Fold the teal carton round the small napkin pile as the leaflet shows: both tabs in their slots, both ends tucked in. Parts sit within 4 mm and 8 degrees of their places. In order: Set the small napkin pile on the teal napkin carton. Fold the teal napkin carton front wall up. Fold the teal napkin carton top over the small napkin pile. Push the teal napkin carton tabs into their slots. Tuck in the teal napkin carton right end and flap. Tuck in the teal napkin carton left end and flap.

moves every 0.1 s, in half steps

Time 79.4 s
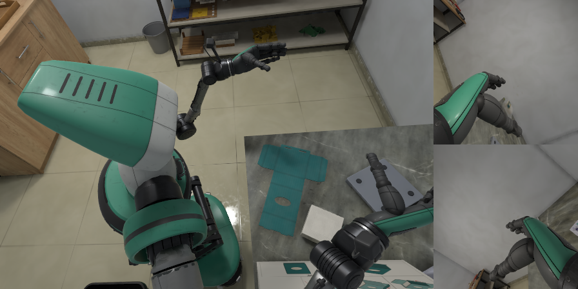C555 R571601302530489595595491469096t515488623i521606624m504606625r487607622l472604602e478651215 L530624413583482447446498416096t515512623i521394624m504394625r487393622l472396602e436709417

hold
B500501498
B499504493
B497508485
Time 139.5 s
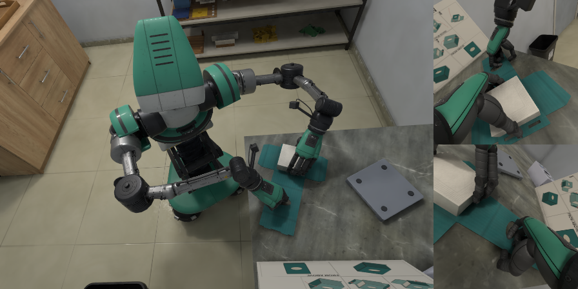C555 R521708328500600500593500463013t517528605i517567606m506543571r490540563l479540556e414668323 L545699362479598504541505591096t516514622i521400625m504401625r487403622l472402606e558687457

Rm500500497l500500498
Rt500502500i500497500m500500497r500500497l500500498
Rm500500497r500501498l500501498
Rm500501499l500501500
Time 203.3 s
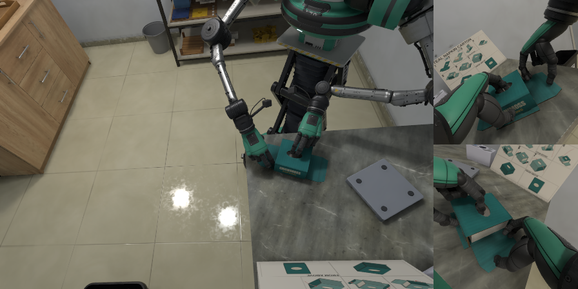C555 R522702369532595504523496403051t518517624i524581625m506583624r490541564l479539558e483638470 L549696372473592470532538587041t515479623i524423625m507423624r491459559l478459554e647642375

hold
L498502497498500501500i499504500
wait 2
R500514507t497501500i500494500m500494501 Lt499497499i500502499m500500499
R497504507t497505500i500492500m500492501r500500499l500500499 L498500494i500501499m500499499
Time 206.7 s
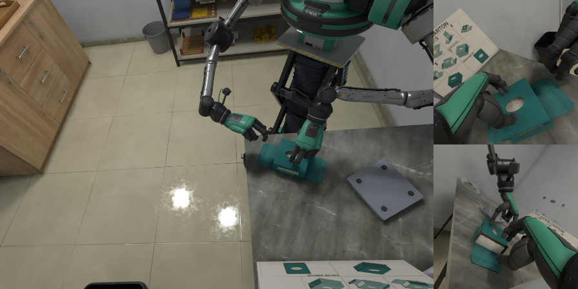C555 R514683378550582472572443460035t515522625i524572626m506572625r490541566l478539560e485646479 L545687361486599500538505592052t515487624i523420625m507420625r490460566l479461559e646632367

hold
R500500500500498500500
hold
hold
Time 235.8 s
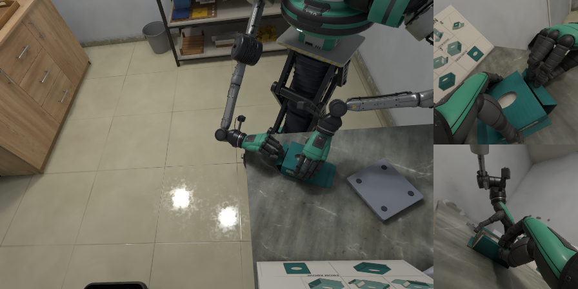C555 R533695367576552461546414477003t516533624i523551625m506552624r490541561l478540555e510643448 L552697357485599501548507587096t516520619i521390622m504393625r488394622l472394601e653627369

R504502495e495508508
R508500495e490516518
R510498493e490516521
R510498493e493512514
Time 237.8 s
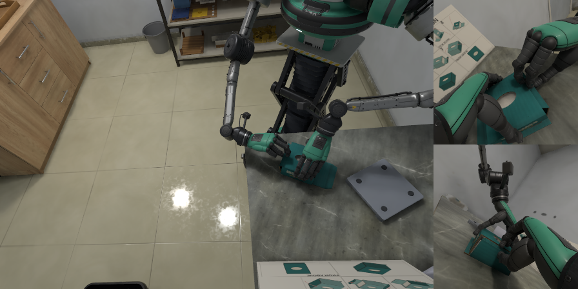C555 R537692364571560463553420472011t514526623i521547620m506557624r490541561l478540555e504648458 L552697357485599501548507588096t515520619i520389622m503393625r487393622l472394601e653627369

Ri504522507
Rt502501501i504524508
Ri505526508
Ri505528508
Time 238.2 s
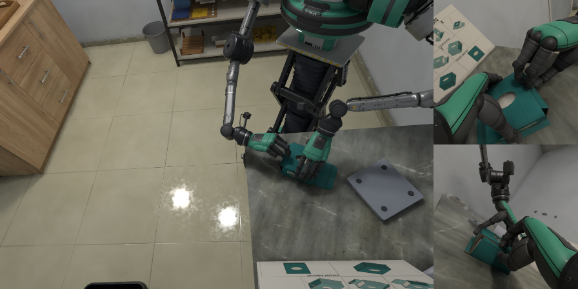C555 R537692364570561463554420472011t516526623i521548621m506556624r490541561l478540555e503649459 L552697356485599501548507588096t513520619i520389622m503393625r487393622l472394601e653627369

Rt501501500i505530508
Ri505531507
Rt500501500i506532507
Ri506532506
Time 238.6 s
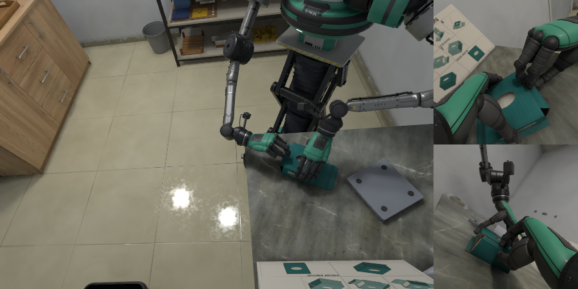C555 R537692364570561463554421472012t516527624i522550623m506556624r490541561l478540555e503649459 L552697356485599501548507588096t512519619i520389622m503393625r487393622l471394601e654627369

Ri506533506
Ri506534504e514506496
Rt500502499i506535503e524512496
Re531516496
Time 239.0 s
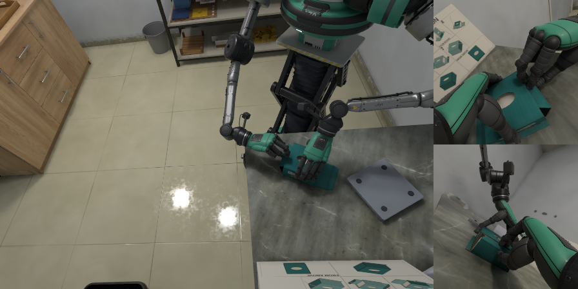C555 R537693364570561463554421472012t516527624i522551626m506556624r490541561l478540555e505650459 L552697356485599501548507588096t510519619i519389622m503392625r487392621l471393601e654627369

R522494490i506533502e534514494
Rt499501500i506531502e534512494
Ri506529503e535512491
R508500495i500500499e533510493
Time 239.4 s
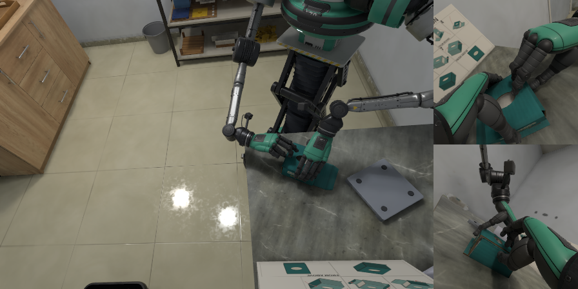C555 R539692363571560463554420473027t515526623i527579628m506556624r490541561l478540555e511652458 L552697356485599501548507587096t512519619i520389622m503392625r487392621l472393601e654627369

Ri496481498e531508492
Rt500501500i497484497m500502501r500499505l501499505e529506490
R497504499499500496500t501505500i498491498m500500501l501499504
R493504500497500492500t501507499i499496498m500499499r500500502l500500501
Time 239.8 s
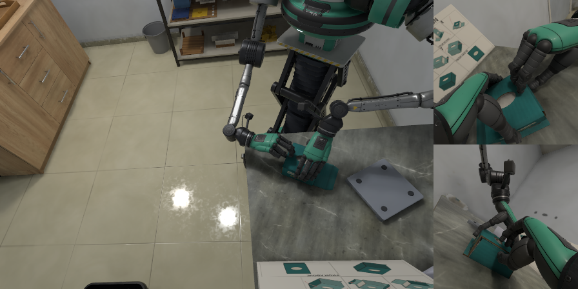C555 R539692364571559463553420473018t515527623i524561625m506557625r490540565l479539559e516653456 L552697356485599501548507587096t512519619i520389622m503392625r487392621l472393601e654627369

R488506500496500491500m500498499r500500498l500500498
R488506503496502491500i500498499m500498499
R485504503495502492500t500503500i500499500m500499500r500500498l500500498
R485506503495500492500t500503500i500499500m500502500r499501498
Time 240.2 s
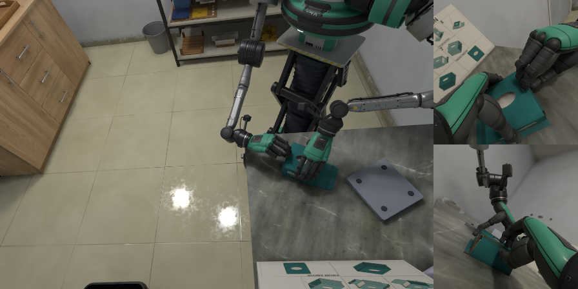C555 R537693364575553460547415475009t516533623i523558624m506555624r490540563l479539557e515651454 L552697356485599501548507587096t512519619i520389622m503392625r487392621l472393601e654627369

R484506501496500491500t500504500i500499500l500501498
R486504504496502491500t499499502i500503501m500506502r500500504l500499504e482442454
R493500504r500499505e488458467
Rr500499503l501499503
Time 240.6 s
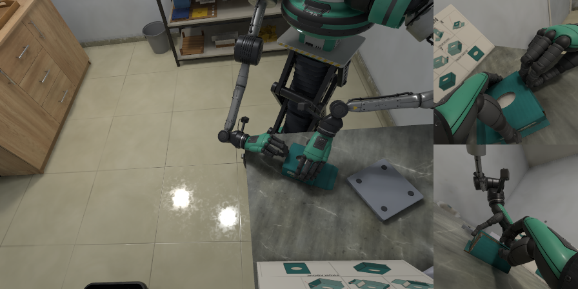C555 R535693365577547458542412478012t515533624i523560625m506560625r490540565l478539559e512640445 L552697356485599501548507587096t512519619i520389622m503392625r487392621l472393601e654627369

R498500501t500499500r500500501
hold
hold
hold
hold
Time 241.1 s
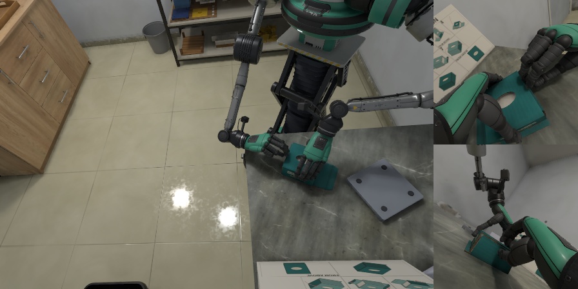C555 R536693365577548458542412478014t515532624i523561625m506561626r490540566l479539559e511638444 L552697356485599501548507587096t512519619i520389622m503392625r487392621l472393601e653627369

R497500495501500502500t500499500i500501500m500501500
R497500492503500505500t500497500i500504500m500503500
hold
Rm500502500
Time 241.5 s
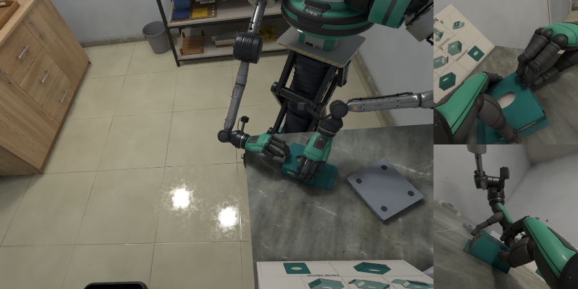C555 R536693364576550459544413477020t515530624i523564625m506564626r490540566l479539559e511636443 L552697356485599501548507587096t513519619i520389622m503392625r487392621l472393601e653627369

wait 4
R497502499
hold
hold
R497500499
hold
hold
R496500498
R488502496501500502500
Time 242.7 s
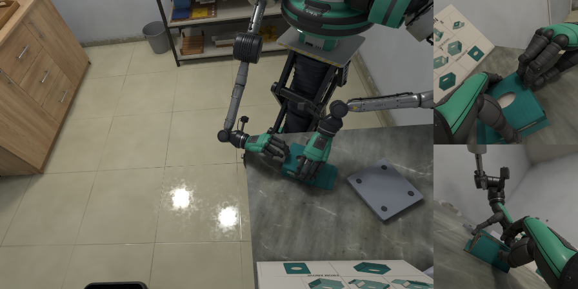C555 R535693364576550459544413477020t515529624i523565625m506564626r490540566l479539559e511637443 L552697356485599501548507587096t513519619i520389622m503392625r487392621l472393601e653627369

R478506493502504506500
R469506489501506509500e494518516
R464502485502506511500e494534530
R472502490504504509500e492540539
